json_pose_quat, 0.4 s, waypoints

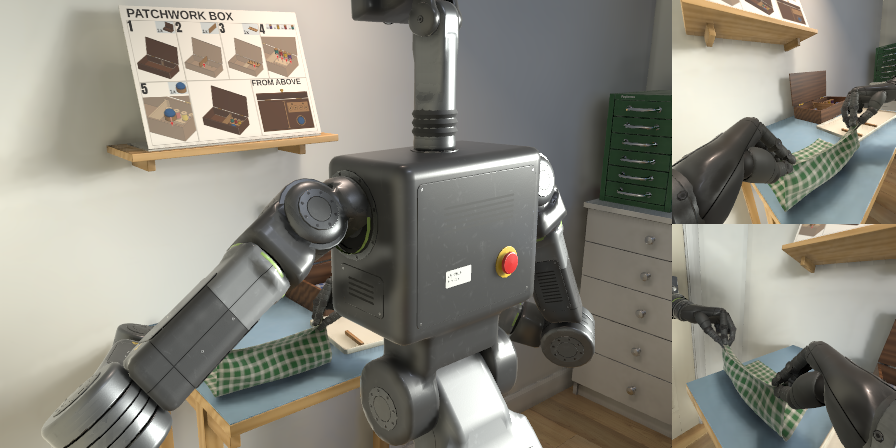R 297 11 103, 12 67 -73, 83 34 45, 0, tips 14 39 125, 25 48 125, 5 48 126, -10 43 56, -22 42 51. L 313 221 105, 11 -68 -72, -82 35 -45, 0, tips 12 -40 125, 23 -45 124, 2 -48 126, -10 -43 56, -22 -42 51. Base. Camera -631 630 604, 79 -56 -26, -59 -81 -2
{"right": {"position": [0.297, 0.011, 0.103], "rotation": [0.121, -0.460, -0.810, -0.344], "gripper": 0.000, "thumb": [0.014, 0.039, 0.125], "index": [0.025, 0.048, 0.125], "middle": [0.005, 0.048, 0.126], "ring": [-0.010, 0.043, 0.056], "little": [-0.022, 0.042, 0.051]}, "left": {"position": [0.313, 0.221, 0.105], "rotation": [0.129, 0.450, -0.811, 0.350], "gripper": 0.000, "thumb": [0.012, -0.040, 0.125], "index": [0.023, -0.045, 0.124], "middle": [0.002, -0.048, 0.126], "ring": [-0.010, -0.043, 0.056], "little": [-0.022, -0.042, 0.051]}, "base": [0.000, 0.000, 0.000]}

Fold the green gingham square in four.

{"right": {"position": [0.325, 0.009, 0.101], "rotation": [0.172, -0.482, -0.800, -0.312], "thumb": [0.017, 0.059, 0.118], "index": [0.021, 0.040, 0.122], "middle": [0.005, 0.038, 0.121], "little": [-0.022, 0.042, 0.050]}, "left": {"position": [0.341, 0.219, 0.104], "rotation": [0.181, 0.471, -0.802, 0.319], "thumb": [0.017, -0.061, 0.117], "index": [0.021, -0.039, 0.121], "middle": [0.005, -0.039, 0.120], "ring": [-0.010, -0.042, 0.057], "little": [-0.021, -0.042, 0.051]}}
